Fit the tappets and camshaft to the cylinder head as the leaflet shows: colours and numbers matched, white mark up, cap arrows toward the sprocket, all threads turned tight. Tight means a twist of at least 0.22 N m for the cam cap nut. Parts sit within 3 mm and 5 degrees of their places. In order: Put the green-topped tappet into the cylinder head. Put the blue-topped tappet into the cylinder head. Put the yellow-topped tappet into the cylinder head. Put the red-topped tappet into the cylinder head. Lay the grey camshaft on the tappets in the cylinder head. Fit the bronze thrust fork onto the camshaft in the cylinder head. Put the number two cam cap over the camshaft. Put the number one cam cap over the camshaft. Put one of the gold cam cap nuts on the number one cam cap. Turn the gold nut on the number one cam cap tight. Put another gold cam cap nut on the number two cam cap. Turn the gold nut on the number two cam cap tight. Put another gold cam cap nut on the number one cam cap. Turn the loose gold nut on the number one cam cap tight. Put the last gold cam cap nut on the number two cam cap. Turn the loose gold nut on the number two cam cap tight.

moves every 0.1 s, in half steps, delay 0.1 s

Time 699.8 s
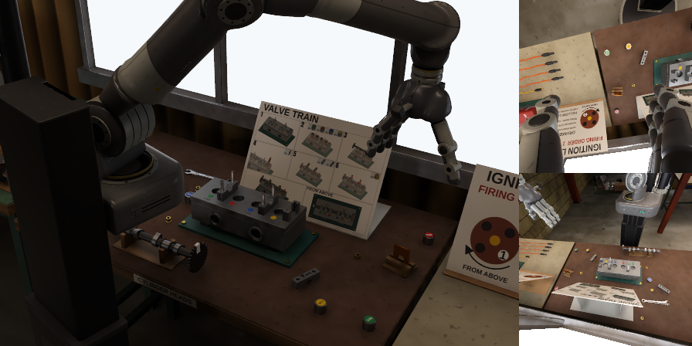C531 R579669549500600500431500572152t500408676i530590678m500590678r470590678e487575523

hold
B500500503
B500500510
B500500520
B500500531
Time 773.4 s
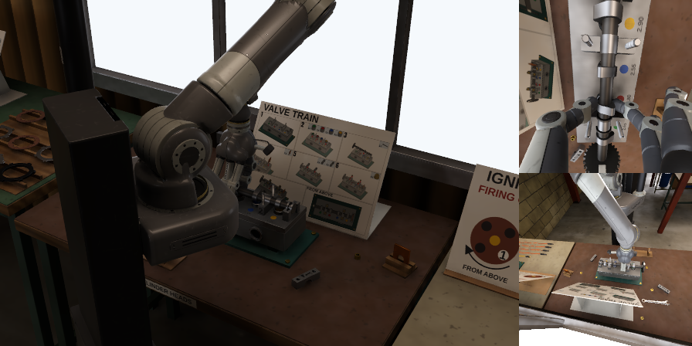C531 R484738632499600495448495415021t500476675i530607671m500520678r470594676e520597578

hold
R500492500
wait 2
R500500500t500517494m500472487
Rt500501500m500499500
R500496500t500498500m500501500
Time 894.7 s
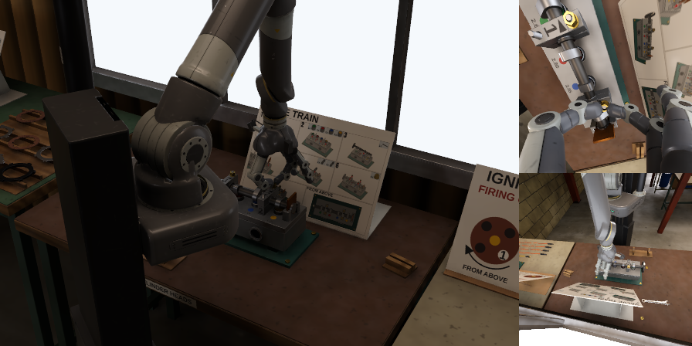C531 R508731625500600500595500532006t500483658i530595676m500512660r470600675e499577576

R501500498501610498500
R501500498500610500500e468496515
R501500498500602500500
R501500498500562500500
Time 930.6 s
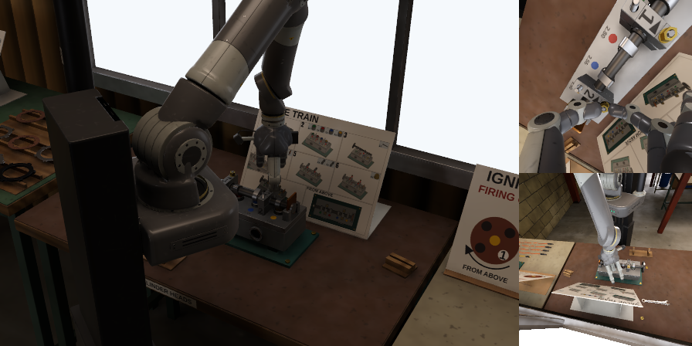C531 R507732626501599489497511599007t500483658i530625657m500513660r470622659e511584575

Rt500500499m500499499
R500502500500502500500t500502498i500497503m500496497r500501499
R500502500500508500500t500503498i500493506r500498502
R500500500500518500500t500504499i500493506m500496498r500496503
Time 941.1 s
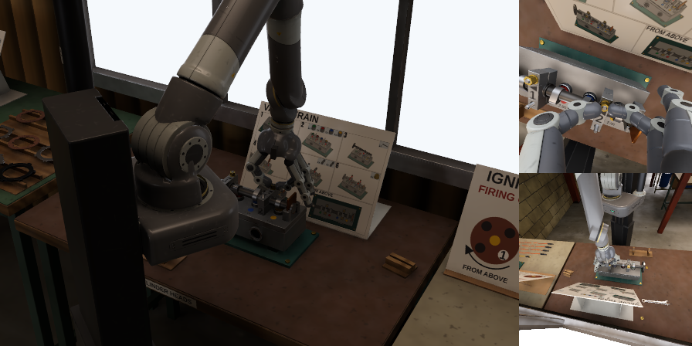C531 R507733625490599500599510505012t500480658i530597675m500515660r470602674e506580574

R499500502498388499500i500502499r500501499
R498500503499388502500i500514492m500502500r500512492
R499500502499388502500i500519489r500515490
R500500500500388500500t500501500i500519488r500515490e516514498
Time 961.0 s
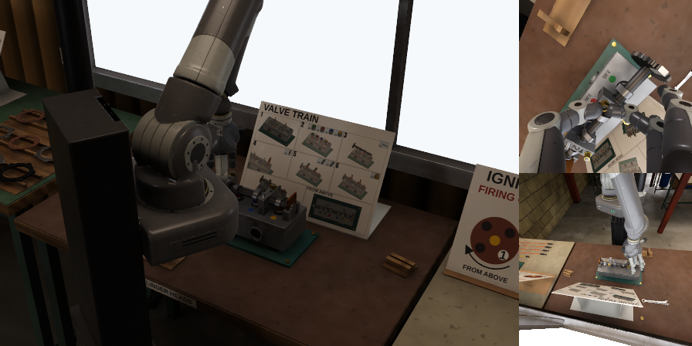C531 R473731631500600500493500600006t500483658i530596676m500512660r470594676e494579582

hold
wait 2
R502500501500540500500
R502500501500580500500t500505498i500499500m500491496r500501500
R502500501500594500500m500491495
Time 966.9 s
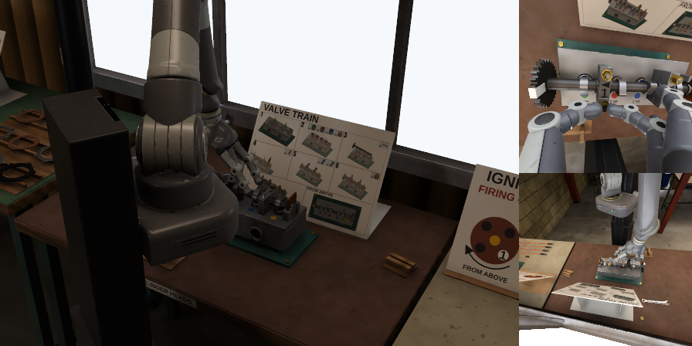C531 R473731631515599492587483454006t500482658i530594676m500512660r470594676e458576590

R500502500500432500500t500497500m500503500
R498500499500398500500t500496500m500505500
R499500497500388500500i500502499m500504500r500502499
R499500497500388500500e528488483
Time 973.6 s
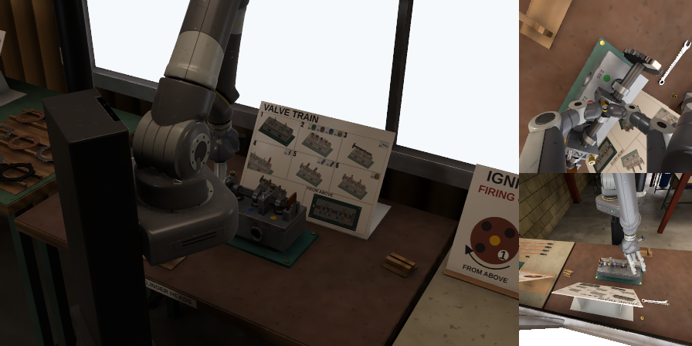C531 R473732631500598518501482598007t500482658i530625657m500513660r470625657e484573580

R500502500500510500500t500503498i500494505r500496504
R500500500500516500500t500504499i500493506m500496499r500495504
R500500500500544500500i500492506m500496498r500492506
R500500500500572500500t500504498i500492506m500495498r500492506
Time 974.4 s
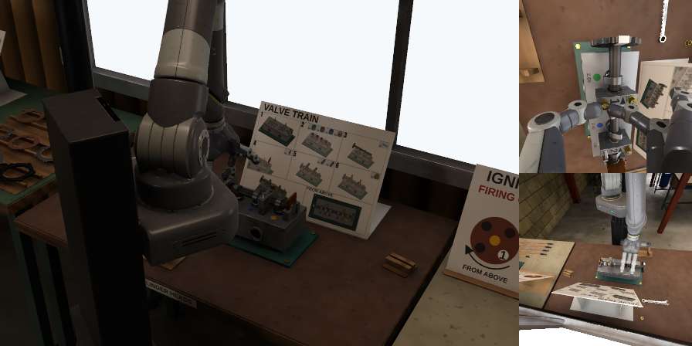C531 R473732631513599511578483560006t500482658i530608669m500512660r470608669e465572585

R502502501498604499500i500492505r500492505
R503502502498604499500i500492504r500492505
R503502502501604498500r500493504e483514518
R503502502501604498500i500496502
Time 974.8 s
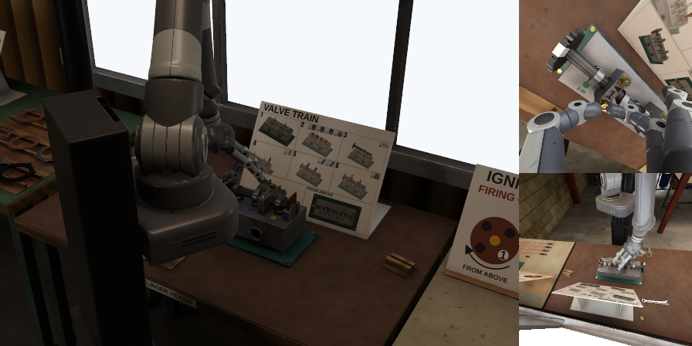C531 R473732631517599497597483485006t500482658i530598675m500512660r470599675e459575588

R503500502500576500500i500496502
R503500502500532500500
R504502501500506500500
hold
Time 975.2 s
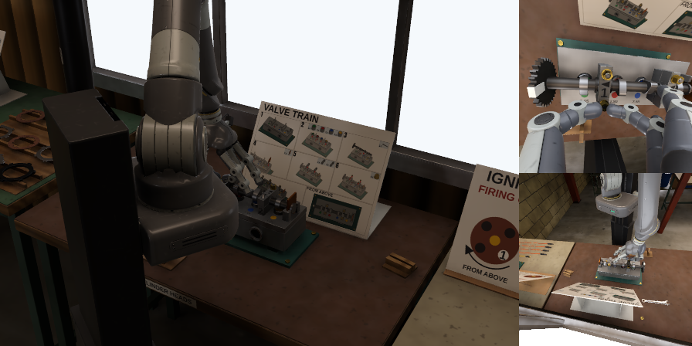C531 R473732631515599492586483453006t500483658i530595676m500512660r470597676e458576590

R500500500500500500500
hold
hold
hold
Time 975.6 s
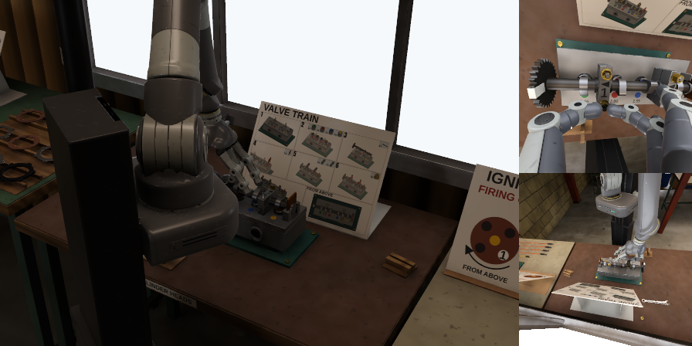C531 R473732631515599492586483452006t500483658i530595676m500512660r470597676e458576590

hold
R504500501t500503498m500496498
R504502501500494500500t500501500m500499500
R504502501500456500500t500499500m500502500
R503502499500412500500t500497500m500503500
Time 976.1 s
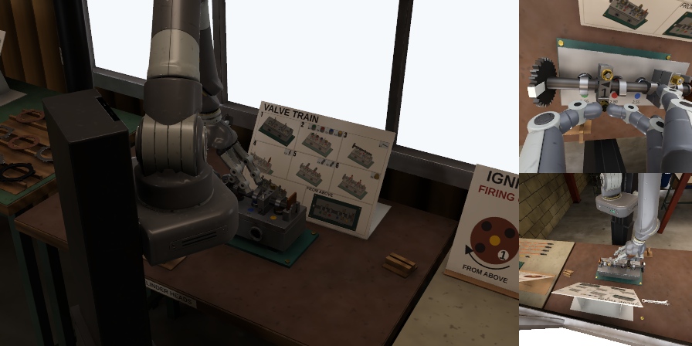C531 R473732631516599496595483474008t500482658i530595676m500513660r470597676e458576589

R503502499500392500500t500496500m500504500
R501500498500388500500
R501500498500386500500t500497500
R499500497500386500500
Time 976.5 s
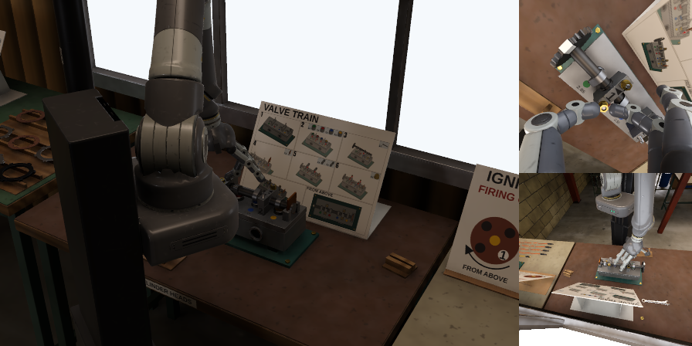C531 R473732631514599509582483555014t500478658i530595676m500516660r470597676e462573586

R501500498500388500500t500500501i500511494m500502500r500510494
R500500500502392501500t500501500i500517491r500516490
R501500498502404501500i500520488r500516490
R501500498500414500500i500516489r500516489
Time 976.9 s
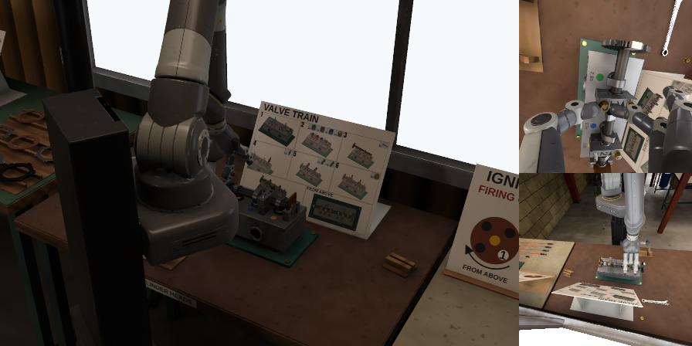C531 R473732631505598517526482595016t500479658i530610668m500518660r470611668e474572583

R500500500499430502500t500501500i500513490r500512491e593512481
R502500501499462502500i500509492r500509493
Ri500506495
Rr500503498
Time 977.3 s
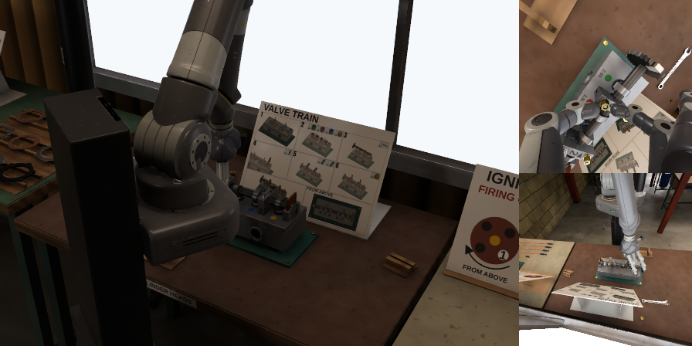C531 R473732631499599517493483598015t500479658i530623658m500518660r470624658e486574580

hold
hold
R502500501502508501500t500502500m500498500r500501499
R499498502502516501500t500505500m500495500
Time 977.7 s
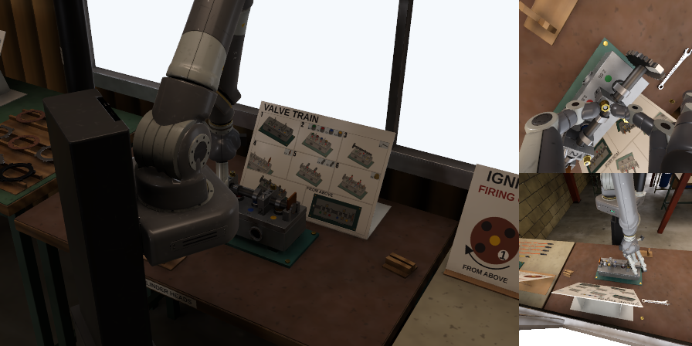C531 R473732632499598518498482598014t500480658i530624657m500517660r470623659e485574580

R497498501500510500500
R500500500500500500500t500499500m500495500
Rt500498500m500495500
R502500501500502500500m500495500
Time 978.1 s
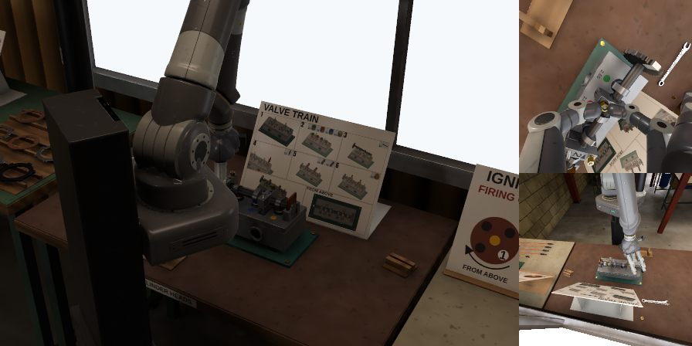C531 R473732632499598518500482598008t500481658i530624657m500512660r470623659e484573581

R500500500498508499500t500502499m500498499
R501500498500516500500t500504498i500495504m500497497r500499501
R501502498500544500500i500493506r500497503
R500500500500570500500t500504499i500493506m500496498r500495504
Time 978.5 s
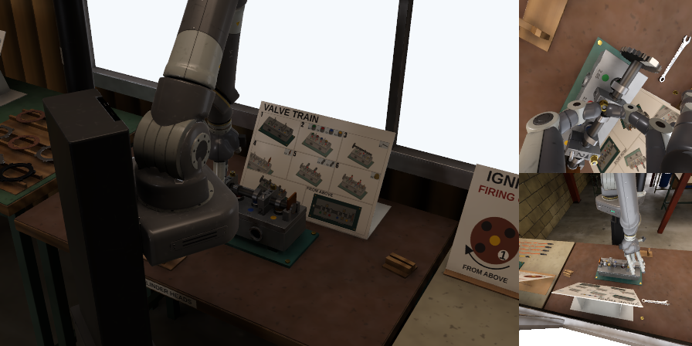C531 R473732631504599517524483595007t500482657i530620661m500512659r470621660e479573582

R497500501500586500500t500504499i500492506m500494498r500495504e431496516
R499500502500598500500t500505498i500492506r500495504
R499500502498604499500i500492506m500493497r500493505
R501500503498604499500i500492505m500492496r500492506
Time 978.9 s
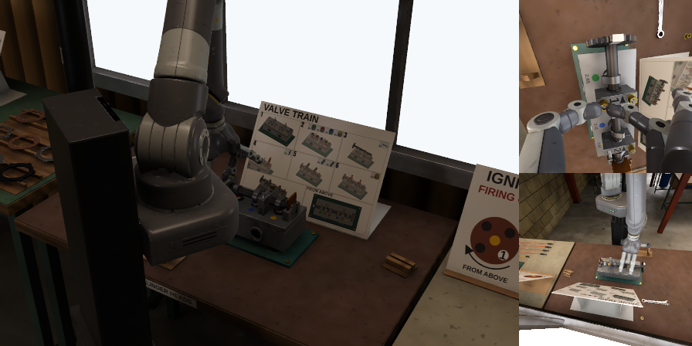C531 R473732631513599511577483561006t500482658i530612667m500511660r470615665e465572585

R501502503501604498500t500506497i500492505m500491496r500492505
R501502503501604498500i500493504r500493505
R501502503500604500500i500493504r500494503e486514517
R502502504500606500500i500494503r500495503
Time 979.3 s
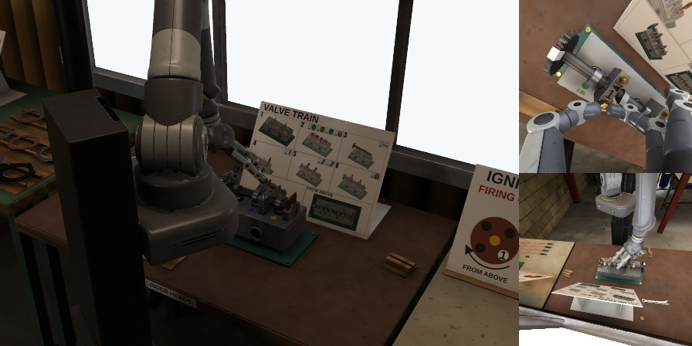C531 R473732631517599498598483488006t500482658i530603673m500511660r470606671e459575588

R502502504500582500500
R502502504500538500500i500496502r500495502
Ri500496502r500496502
hold
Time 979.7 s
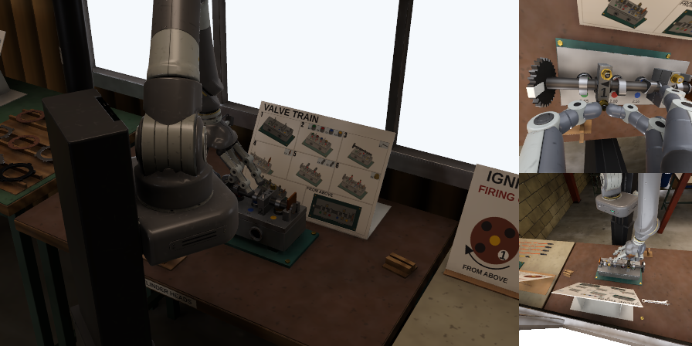C531 R473732630515599492586483453006t500482658i530596676m500511660r470600674e458576590

Ri500497501r500496502
R500500500500500500500
hold
hold
hold
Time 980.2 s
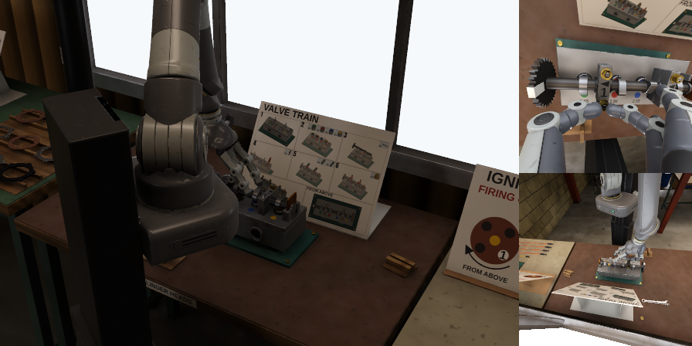C531 R473732630515599492586483453006t500482658i530594676m500511660r470596676e458576590

R503502502500502500500t500504498m500495497r500499500
R505502503500496500500t500501500m500499500r500499500
R503502502500454500500t500499500m500501500r500501500
R503502502500412500500t500497500m500503500
R500502500500392500500t500496500m500504500
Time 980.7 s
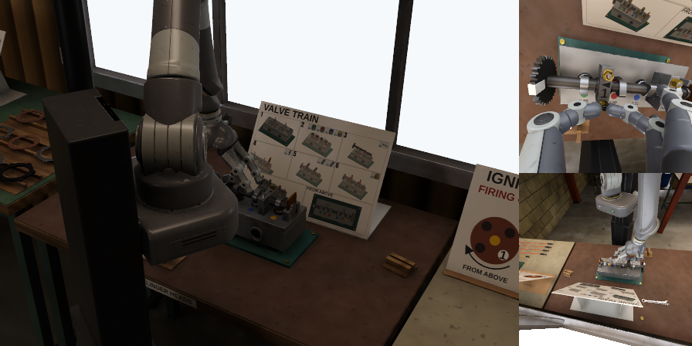C531 R473732631517599497597483483008t500481658i530595676m500512660r470597676e459575589

R499502497500386500500t500496500m500504500
R501500498500386500500t500496500
R500498500502388501500t500501500i500514492m500503500r500513492
R500500500502390501500i500517491r500520488
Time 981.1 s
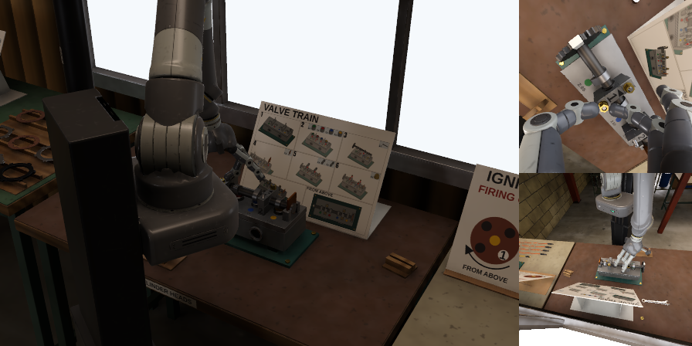C531 R473732631513599511575483564016t500477658i530597675m500516660r470599675e464572585

R501500498500392500500i500517490r500520487
R501500498500404500500i500515490r500513490e579502484
R502500501502416501500i500513490
R501500498501430503500i500511492r500509492
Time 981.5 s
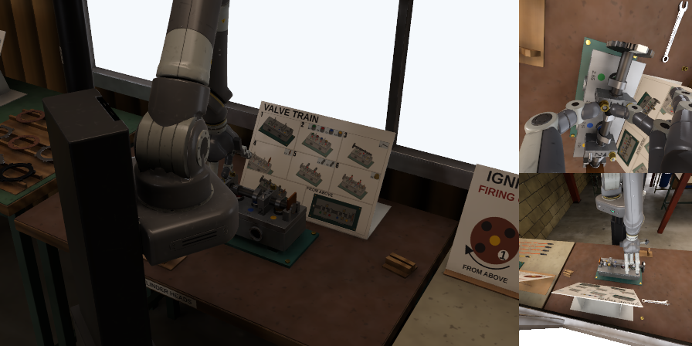C531 R473732631502598518511482598015t500479658i530618662m500518660r470616664e479573582

R501500498499460502500r500510491
hold
Rr500505496
Rr500505496
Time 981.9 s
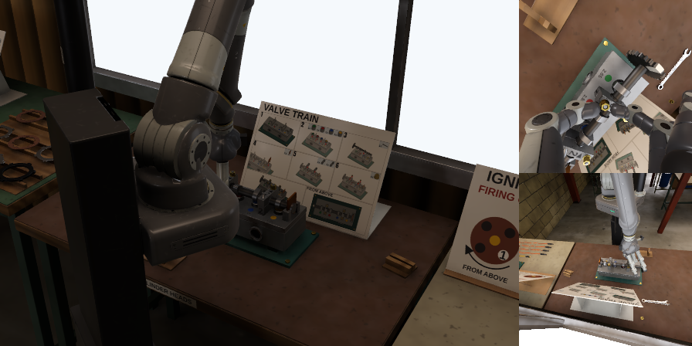C531 R473732631499598517493483598015t500479658i530624657m500518660r470621660e486574580

R500500500t500505500m500495500r500503497
R499498502500508500500
R498498503500510500500t500505500m500495500
Rt500500499m500495500
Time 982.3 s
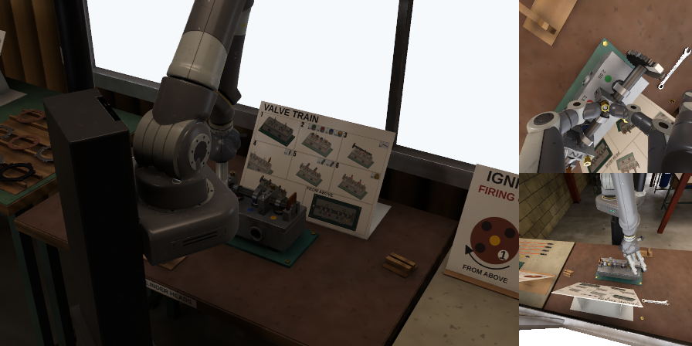C531 R473732631499599517497483598009t500482659i530624657m500514660r470622660e485573581

R501500503500498500500m500495500
Rt500502498m500498498r500503497
R500502500500504500500t500505498i500497503m500496497r500501499
R500502500500510500500i500495505r500499501
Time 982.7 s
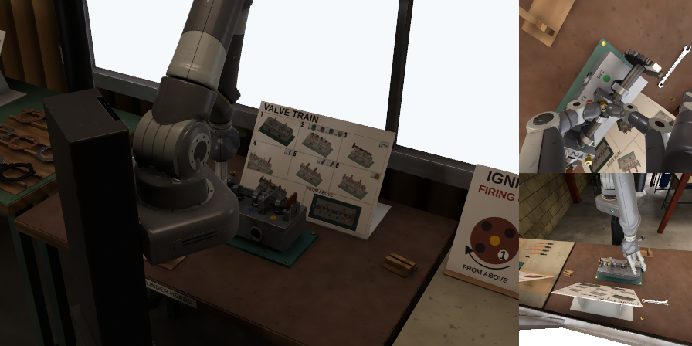C531 R473732632499599517499483599007t500482658i530624658m500512660r470620661e485574581

R500500500501518498500i500494505r500498502
R500500500500546500500i500494505m500494497r500497503
R499500502500574500500t500505498i500495504r500495504
R499500502500590500500t500505497i500496503m500493496r500494504
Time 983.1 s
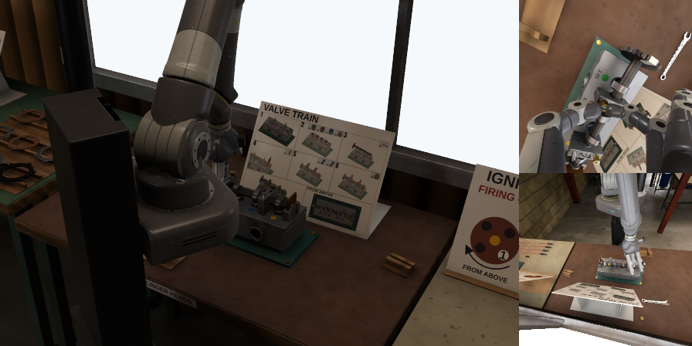C531 R473732631504599517524483596006t500482658i530615665m500512660r470618663e475572583

R499500502500598500500t500506497i500496502m500492496r500495504
R499500502501604498500i500497502r500496503
R501500503501606498500i500498501r500499501e453508516
R501500503500606500500
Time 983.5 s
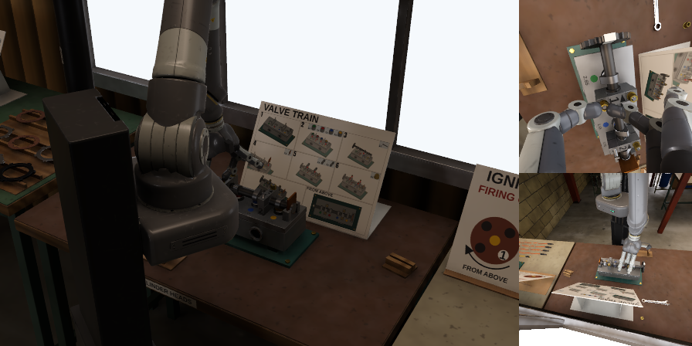C531 R473732631514599510583483553006t500482658i530607671m500512660r470609669e462573586

R501500503500608500500
R501500503500606500500i500503498r500499501
R501500503500606500500
R501500503500578500500
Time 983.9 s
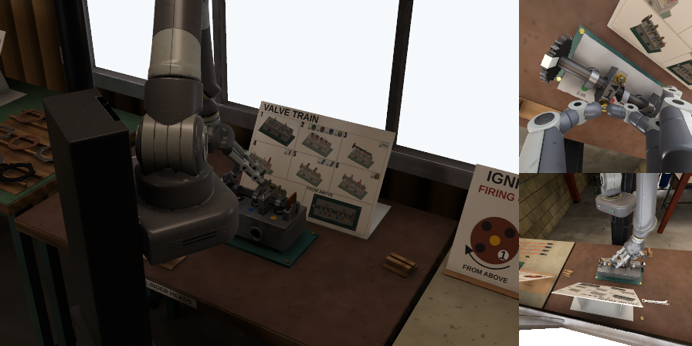C531 R473732631516599496596483476006t500482658i530604673m500512660r470609670e458576590

R502500504500534500500
hold
R503502502500500500500
R500500500
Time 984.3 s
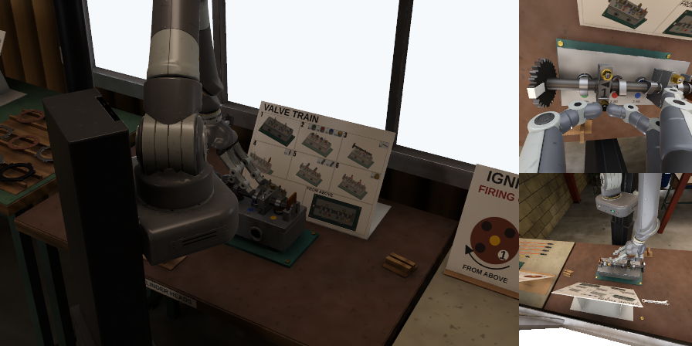C531 R473732631515599492586483453006t500483658i530604673m500512660r470606671e457576590

hold
hold
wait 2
R502500501500502500500t500503498i500502499m500495497r500501499
R503502502500496500500t500501500i500501500m500499500r500501500
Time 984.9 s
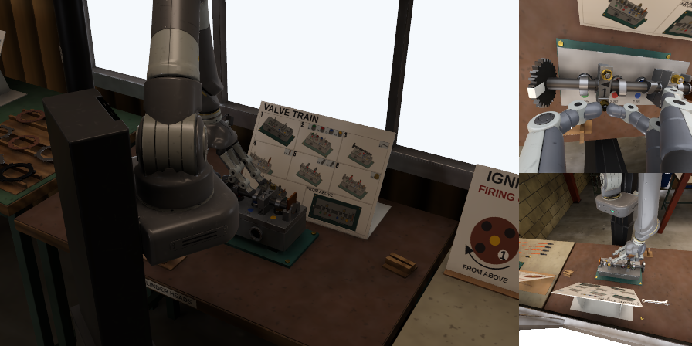C531 R473732631515599492586483453006t500483658i530604673m500512660r470606671e457576590

R502502501500456500500t500499500m500501500r500501500
R502502501500412500500t500497500m500503500
R500502500500392500500t500495500m500504500
R499500497500388500500m500504500
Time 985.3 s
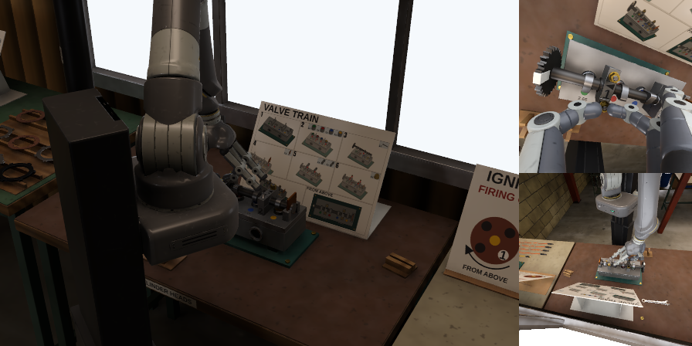C531 R473732631517599499598483494009t500481658i530604673m500514660r470607671e459574588

R499500497500388500500t500496500i500502499m500503500r500501499
R500500500500388500500t500500499i500509494m500503500r500508494
R500500500502388501500t500501500i500515489r500511492
R501500498502392501500t500502500i500511492m500501500r500511493
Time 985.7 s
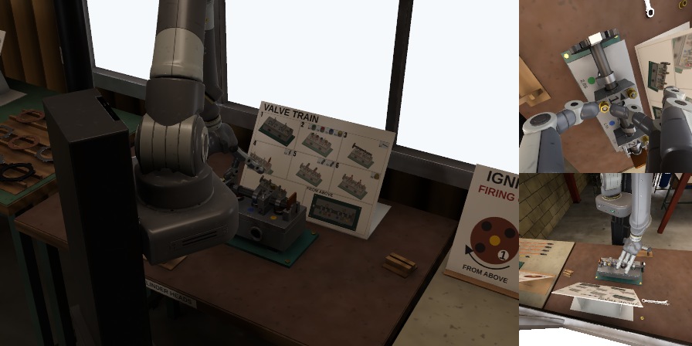C531 R473732632510598514560483578017t500478658i530611668m500518660r470608671e466572585

R501500498500404500500r500516488
R502500501500418500500i500505496r500510492e587506482
R502500501500432500500i500505496r500509493
R503498499502460501500i500505496r500505496
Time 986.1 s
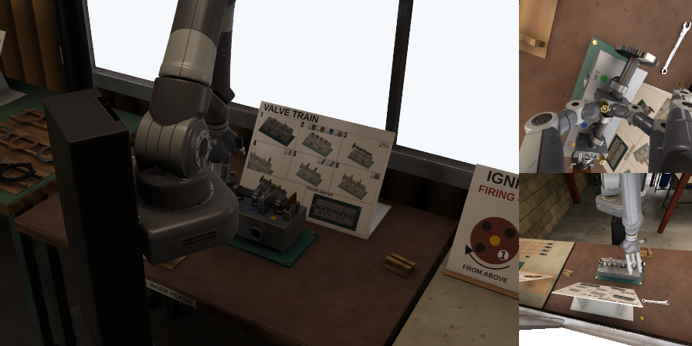C531 R473732632501598517505483598016t500479658i530616664m500518660r470621661e482573581

Ri500505496
R498500499499500502500i500505495
Ri500505496
Ri500505496
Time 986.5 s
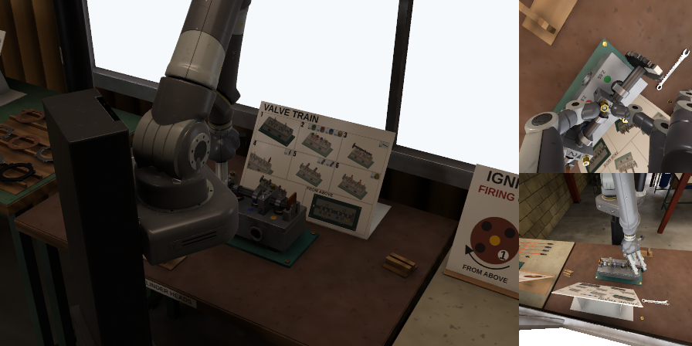C531 R473732632499598518493482598015t500479658i530621661m500518660r470624657e486574580

R500500500500502500500t500505500i500504496m500495500
R498502499500508500500
R500502500500510500500m500495500
R500500500500504500500t500499500m500494500
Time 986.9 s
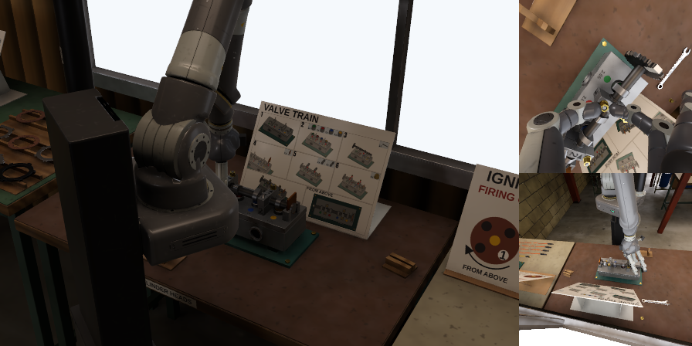C531 R473732631499598517497483598008t500483658i530624657m500514660r470624657e484573581

R501500503500498500500
Rt500501499i500499501m500497498r500499501
R500502500500504500500t500504498i500495504m500497497r500497503
R501502498500510500500i500494505r500495504
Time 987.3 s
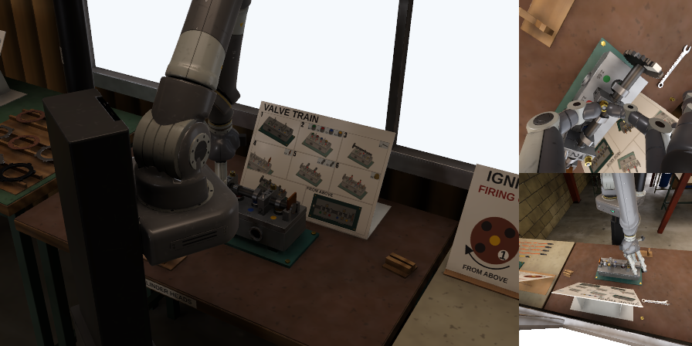C531 R473732632499598518499482598007t500482658i530623658m500512660r470624658e484573581

R500500500500518500500t500505498i500493506m500496498r500494505
R500500500500544500500i500494505r500495504
R500500500500570500500i500493505r500494505
R500500500500586500500i500493505
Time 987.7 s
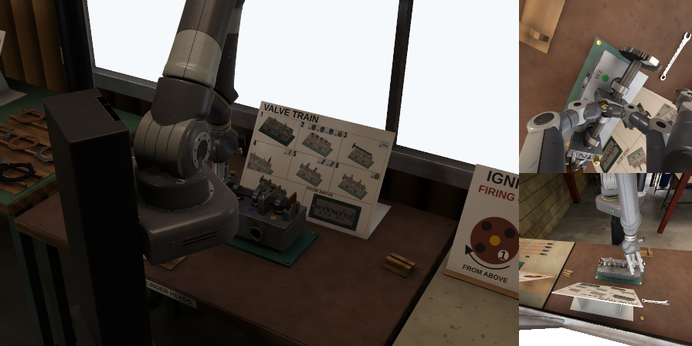C531 R473732631503598517523483596006t500482658i530616664m500512660r470618663e475572583

R500500500500598500500
R502500501498604499500i500497502r500500499
R501502503498604499500e457510517
R502502501500604500500i500498501m500495498r500500499
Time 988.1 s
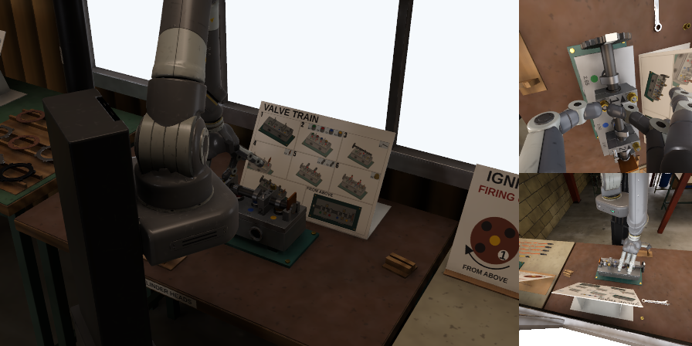C531 R473732631515599508587483546006t500482658i530610668m500512660r470614666e462573586

R502500501501606498500i500496502r500493504
R502502501498606499500t500505498i500495503e480514518
R502502501500604500500t500506497i500495503m500494497r500493504
R502502501500580500500i500494504m500493497r500494504
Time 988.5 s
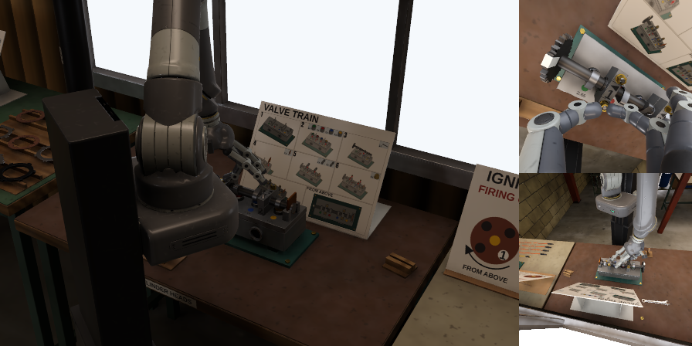C531 R473732631516599495593483468006t500483658i530605671m500512660r470607669e457576590

R502502501500538500500i500493504m500492496r500494504
Ri500493503r500494504
Ri500495502r500492504
Rt500506496i500496502r500493503
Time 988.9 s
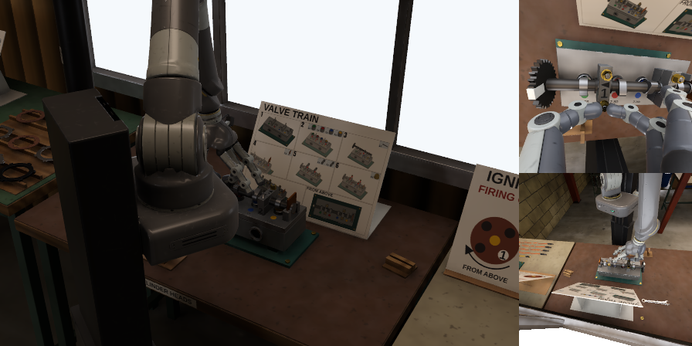C531 R473732631515599492586483452006t500483658i530598675m500512660r470601673e457576590

R502502501500498500500t500503498i500500501m500496498r500499501
R503502502500500500500t500500501i500502499m500499500r500505498
R502502501500476500500t500498500m500501500
R502502501500432500500t500497500m500503500
